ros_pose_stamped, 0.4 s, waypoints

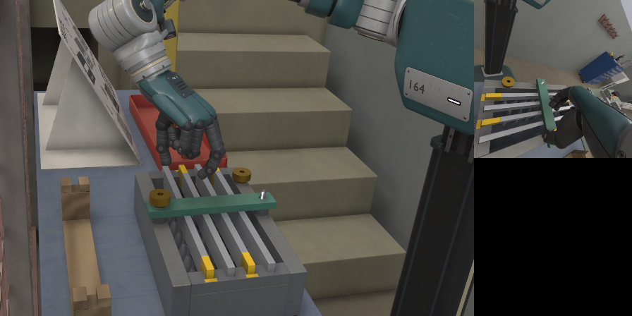R 523 -97 153, 2 1 -100, -54 84 -1, 47, tips 14 16 124, 24 78 125, 7 78 126, -10 40 64, -22 39 58. Base. Camera 968 573 549, -57 -70 -43, -80 59 10
pose: {position: {x: 0.5227, y: -0.0970, z: 0.1534}, orientation: {x: -0.279, y: 0.960, z: 0.000, w: 0.010}}
gripper: {position: 0.0473}
thumb: {thumb_x: 0.0143, thumb_y: 0.0160, thumb_z: 0.1240}
index: {index_x: 0.0240, index_y: 0.0782, index_z: 0.1249}
middle: {middle_x: 0.0066, middle_y: 0.0782, middle_z: 0.1256}
ring: {ring_x: -0.0099, ring_y: 0.0402, ring_z: 0.0639}
little: {little_x: -0.0218, little_y: 0.0392, little_z: 0.0577}
base: {forward: 0.0000, left: 0.0000, turn_left: 0.000}

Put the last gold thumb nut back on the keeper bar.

pose: {position: {x: 0.4668, y: -0.1090, z: 0.1511}, orientation: {x: -0.680, y: 0.733, z: -0.001, w: 0.004}}
gripper: {position: 0.0479}
thumb: {thumb_x: 0.0142, thumb_y: 0.0158, thumb_z: 0.1240}
index: {index_x: 0.0241, index_y: 0.0782, index_z: 0.1249}
middle: {middle_x: 0.0065, middle_y: 0.0792, middle_z: 0.1255}
ring: {ring_x: -0.0100, ring_y: 0.0400, ring_z: 0.0663}
little: {little_x: -0.0216, little_y: 0.0394, little_z: 0.0590}
base: {forward: 0.0001, left: 0.0000, turn_left: 0.000}
